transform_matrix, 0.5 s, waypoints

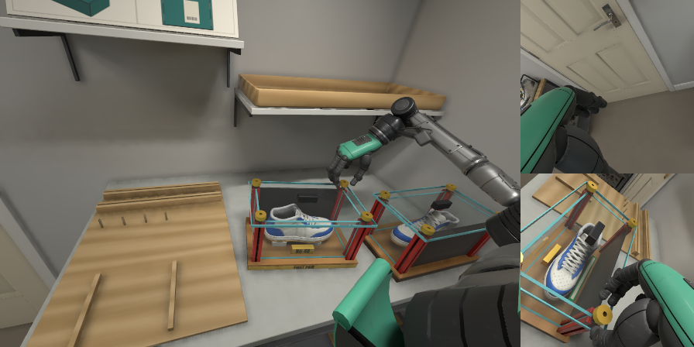R 330 -596 179, 0 0 -100, 60 80 0, 33, tips 15 23 124, 23 71 125, 6 71 125, -9 40 66, -21 39 59. L 443 427 421, 0 1 -100, -100 0 0, 96, tips 15 12 123, 21 -106 124, 4 -106 125, -13 -107 122, -28 -104 102. Base. Head -42 26. Camera 127 -61 493, 61 -60 -52, -66 -75 9
right matrix: -0.800 0.600 -0.002 0.330 0.600 0.800 -0.002 -0.596 0.000 -0.003 -1.000 0.179; gripper: 0.033; thumb: 0.015 0.023 0.124; index: 0.023 0.071 0.125; middle: 0.006 0.071 0.125; ring: -0.009 0.040 0.066; little: -0.021 0.039 0.059
left matrix: 0.001 -1.000 0.000 0.443 -1.000 -0.001 0.005 0.427 -0.005 0.000 -1.000 0.421; gripper: 0.096; thumb: 0.015 0.012 0.123; index: 0.021 -0.106 0.124; middle: 0.004 -0.106 0.125; ring: -0.013 -0.107 0.122; little: -0.028 -0.104 0.102
base: 0.000 0.000 0.000
head: -0.728 0.451

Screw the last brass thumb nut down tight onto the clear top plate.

right matrix: -0.777 0.629 0.002 0.330 0.629 0.777 -0.006 -0.597 -0.006 -0.004 -1.000 0.179; gripper: 0.019; thumb: 0.015 0.030 0.124; index: 0.023 0.064 0.125; middle: 0.006 0.062 0.125; ring: -0.009 0.040 0.067
left matrix: 0.002 -1.000 -0.001 0.443 -1.000 -0.002 0.005 0.427 -0.005 0.001 -1.000 0.421
